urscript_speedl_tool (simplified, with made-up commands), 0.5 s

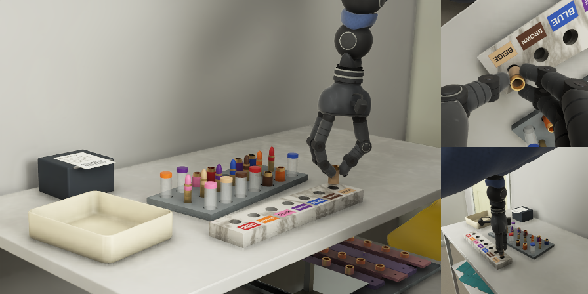R 252 397 1491, -8 100 -1, -98 -8 -20, 11, tips 0 -17 176, 15 16 178, -15 16 178. Camera 472, 1 24 97, 100 -2 0

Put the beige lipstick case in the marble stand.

speedl(in_tool([0.000, -0.003, 0.003, 0.00, 0.00, 0.00]), a=5)
rq_move(255)
set_thumb([0.000, -0.006, 0.002])
set_index([0.000, 0.005, 0.002])
set_middle([0.000, 0.005, 0.000])
